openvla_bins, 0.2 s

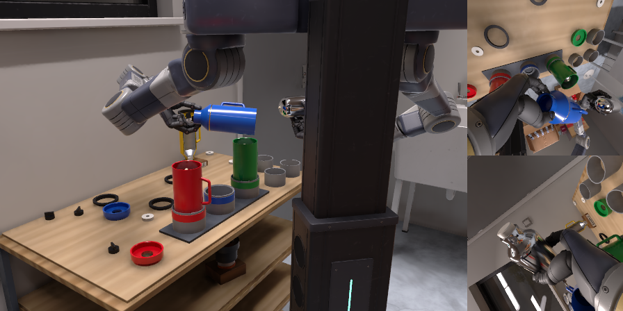R 225 -163 1450, -50 -86 5, -31 23 92, 65, tips 15 6 125, 23 87 126, 6 87 125, -10 43 56, -22 41 51. L -116 -126 1354, 100 8 -6, 4 -91 -41, 38, tips 15 -20 124, 24 -72 125, 5 -73 125, -10 -43 56, -22 -42 51. Base. Camera 615, -1 -95 -31

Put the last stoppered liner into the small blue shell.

131 124 121 119 113 152 134 128 128 128 128 128 128 128 128 128 128 128 128 128 128 128 146 127 124 118 126 102 61 128 128 128 128 128 128 128 128 128 128 128 128 128 128 128 128 128 128
